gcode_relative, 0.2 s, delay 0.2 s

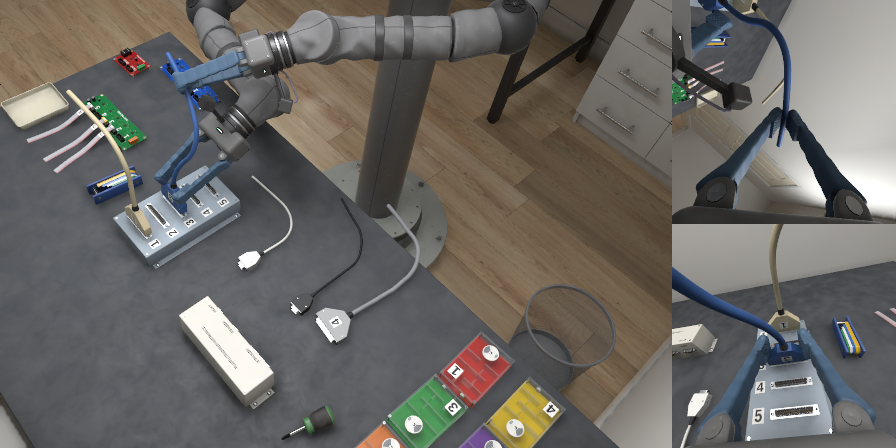R 619 -454 96, 68 -61 -40, -67 -74 0, 44. L 548 -426 302, 37 -90 -24, 59 3 81, 7. Camera 1351 -134 1073, -58 0 -82, -11 99 8

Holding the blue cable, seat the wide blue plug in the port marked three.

T1 G91 G1 X-0.1 Y-0.2 Z-5.3 A0.3 B0.8 C0.0 S35.0
T2 G91 G1 X0.0 Y0.0 Z0.0 A0.0 B0.0 C0.0 S0.5
